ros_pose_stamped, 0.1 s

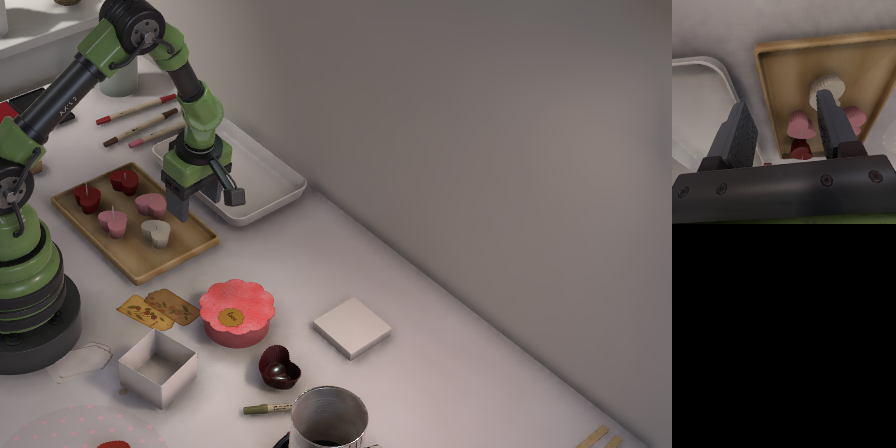R 308 -2 82, -1 10 -99, -100 -9 0, 56. Camera -448 -1016 1157, 55 52 -66, 73 -67 8
pose: {position: {x: 0.3080, y: -0.0017, z: 0.0824}, orientation: {x: -0.737, y: 0.674, z: 0.036, w: 0.036}}
gripper: {position: 0.0560}

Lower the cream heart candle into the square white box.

pose: {position: {x: 0.2974, y: 0.0032, z: 0.0814}, orientation: {x: -0.731, y: 0.680, z: 0.036, w: 0.036}}
